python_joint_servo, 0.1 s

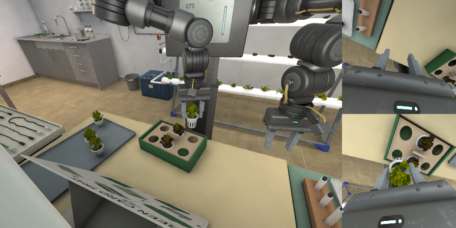R joints 97 0 -109 111 -70 1 5, 403 -15 182, 0 -1 -100, 26 -97 1, 53. L joints 96 33 -112 102 -71 1 -19, 514 255 169, 0 1 -100, 4 -100 -1, 50. Torso joints 824. Base. Camera 926 27 533, -81 -20 -55, -21 98 -4
right.servo_j([1.700, -0.005, -1.904, 1.932, -1.221, 0.012, 0.082])
right.gripper.move(0.053)
left.servo_j([1.675, 0.574, -1.960, 1.783, -1.239, 0.013, -0.338])
left.gripper.move(0.050)
torso.move(0.824)
base.move(0.000, 0.000, 0.000)

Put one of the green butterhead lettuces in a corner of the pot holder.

right.servo_j([1.698, -0.021, -1.900, 1.913, -1.216, 0.013, 0.054])
right.gripper.move(0.050)
left.servo_j([1.675, 0.573, -1.960, 1.783, -1.239, 0.013, -0.336])
